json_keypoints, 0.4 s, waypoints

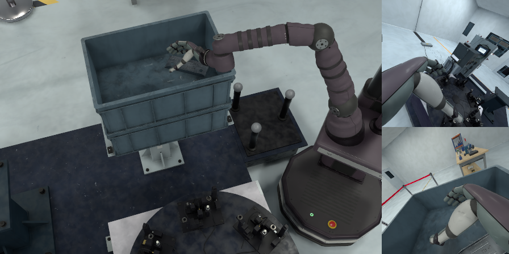R 266 -895 495, 49 -73 -48, -83 -56 0, 95, tips 15 -13 140, 21 97 141, 4 97 141, -12 97 136, -27 101 121. L 491 76 481, 29 -85 -44, -94 -33 3, 114, tips 15 24 137, 21 -109 141, 4 -109 141, -13 -110 136, -28 -111 118. Camera 1152 -286 1728, -44 -26 -86, -48 88 -2
{"right": {"points": [207.0, -807.6, 552.2, 313.5, -862.8, 494.6, 218.0, -927.0, 494.6], "thumb": [15.2, -13.0, 139.6], "index": [21.0, 97.3, 140.8], "middle": [4.2, 97.0, 140.6], "ring": [-12.5, 97.5, 136.0], "little": [-27.3, 100.5, 120.9]}, "left": {"points": [456.1, 177.9, 534.5, 427.4, 53.7, 483.0, 553.9, 98.5, 479.3], "thumb": [15.0, 24.4, 137.4], "index": [21.1, -109.3, 140.6], "middle": [4.0, -109.3, 140.5], "ring": [-12.6, -110.0, 135.9], "little": [-28.0, -111.1, 118.1]}}

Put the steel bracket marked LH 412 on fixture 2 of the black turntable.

{"right": {"points": [150.3, -850.9, 523.5, 238.1, -907.6, 441.1, 131.5, -950.2, 436.9], "thumb": [15.2, -13.2, 139.5], "index": [21.0, 96.4, 140.7], "middle": [4.1, 96.6, 140.7], "ring": [-12.5, 97.3, 136.0]}, "left": {"points": [456.1, 177.6, 534.4, 427.4, 53.3, 482.9, 553.9, 98.2, 479.3]}}
